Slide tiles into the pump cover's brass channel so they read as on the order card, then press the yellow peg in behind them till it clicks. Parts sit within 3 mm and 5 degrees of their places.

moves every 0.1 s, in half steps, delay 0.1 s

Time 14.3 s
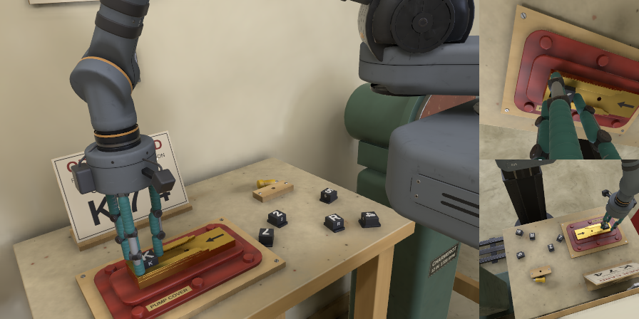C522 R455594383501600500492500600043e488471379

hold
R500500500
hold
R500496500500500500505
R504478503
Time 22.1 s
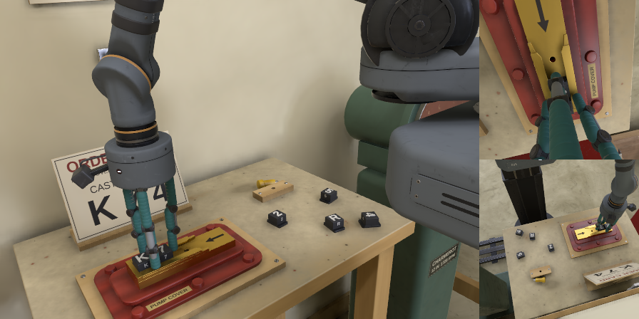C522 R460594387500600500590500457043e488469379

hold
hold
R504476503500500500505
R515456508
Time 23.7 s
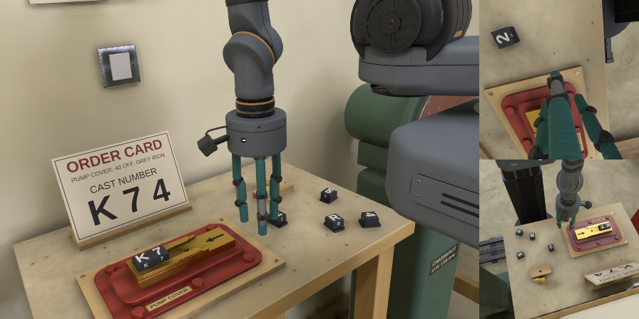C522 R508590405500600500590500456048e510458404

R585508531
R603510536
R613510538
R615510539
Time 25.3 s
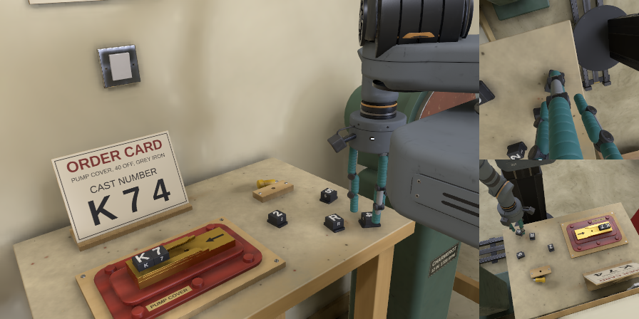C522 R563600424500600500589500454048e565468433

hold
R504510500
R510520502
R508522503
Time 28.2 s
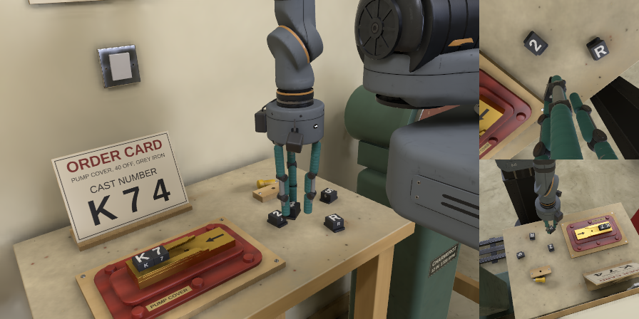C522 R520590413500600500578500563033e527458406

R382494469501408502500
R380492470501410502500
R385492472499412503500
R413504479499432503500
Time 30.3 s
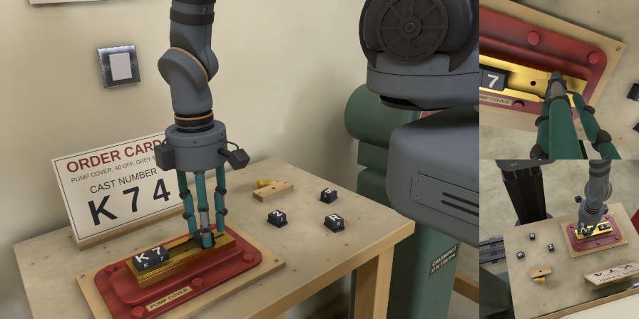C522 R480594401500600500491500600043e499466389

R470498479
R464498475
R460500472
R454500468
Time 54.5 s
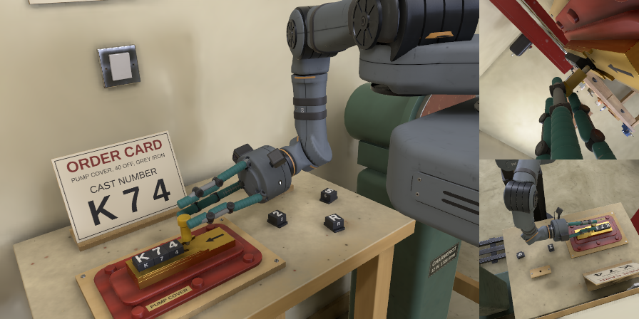C522 R474582397419512443511599504027e535515436

R500522500
R500524500
R501526497
R501526497
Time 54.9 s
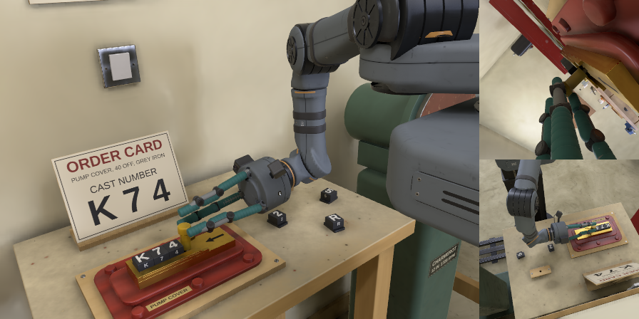C522 R474587397418509443510600502027e535521436

R499520498
hold
hold
hold
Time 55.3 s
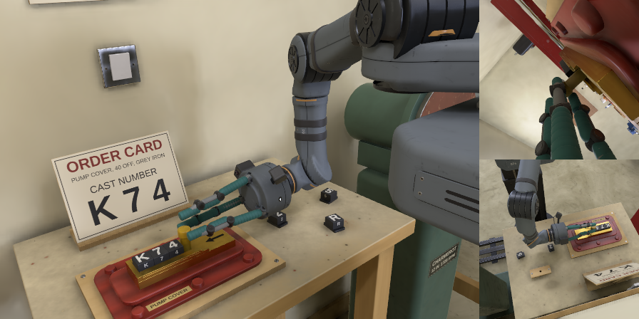C522 R474588397418507444508600500027e535525436

R502518499
hold
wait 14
R502506499
R502498499
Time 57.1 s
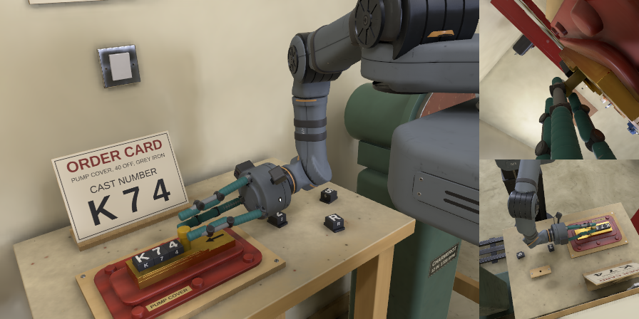C522 R474588397418508444508600501027e535524436

R502496499
hold
hold
hold
hold
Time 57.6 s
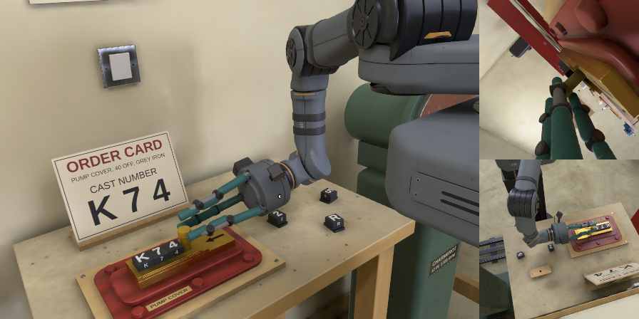C522 R474588397418511443511599503027e535521436

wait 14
R502498499498500501510
hold
hold
hold
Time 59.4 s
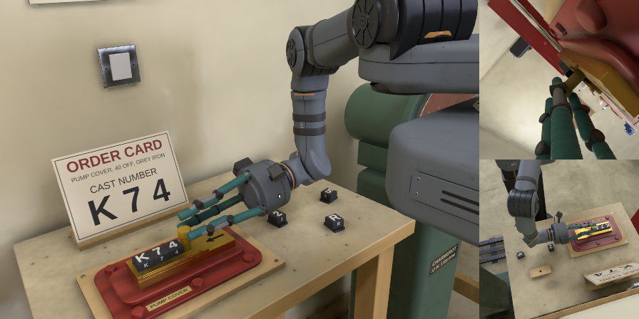C522 R474588397418510443511599503027e535522436

hold
hold
hold
R511498510
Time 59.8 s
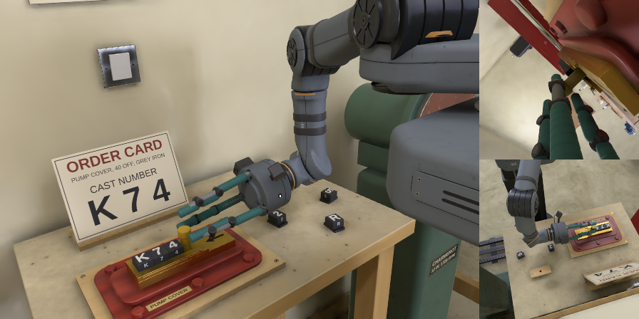C522 R474588397418510443510599502038e535522436

R530492521500500500526
R542466529
R541428527
R530418521
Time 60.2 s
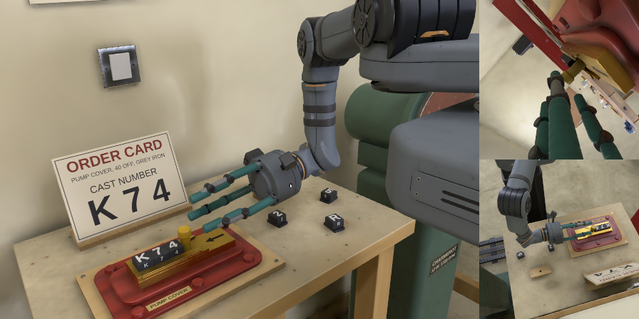C522 R481580402418510444511599502057e543513441

R519436511
R510462507
R504484505
hold
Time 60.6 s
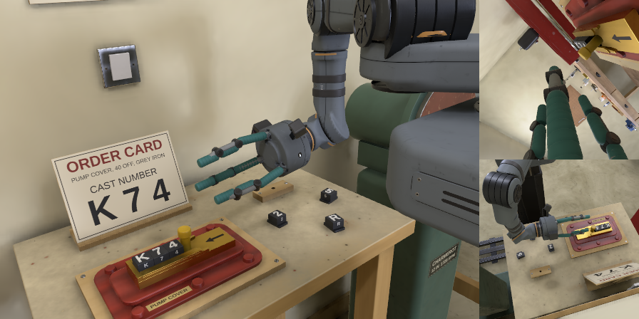C522 R484570404418511444511599503064e545504441

hold
hold
hold
hold
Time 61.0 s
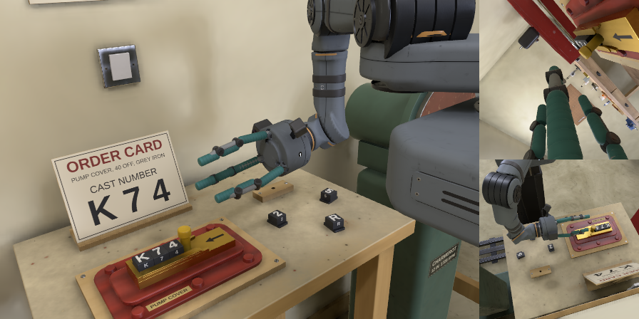C522 R484570404418510443510599502064e546504442

hold
hold
hold
hold
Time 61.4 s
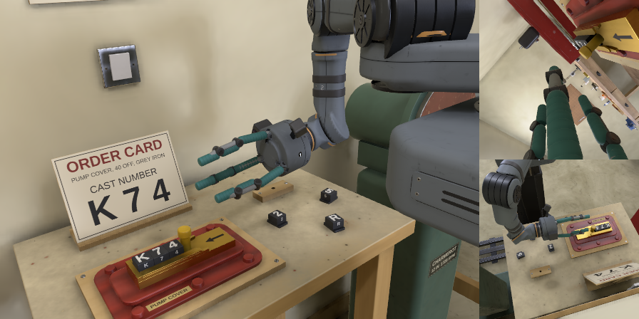C522 R484570404418510443510599502064e546504442

hold
hold
hold
hold
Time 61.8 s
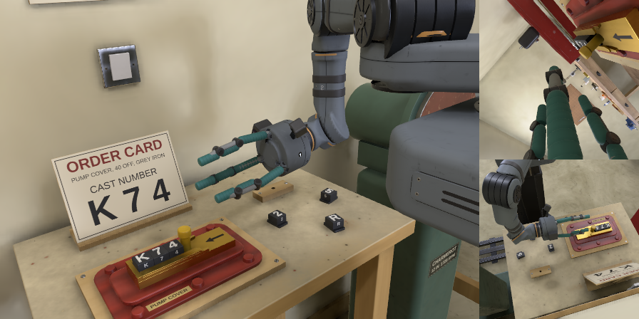C522 R484570404418510443510599502064e546504442

done
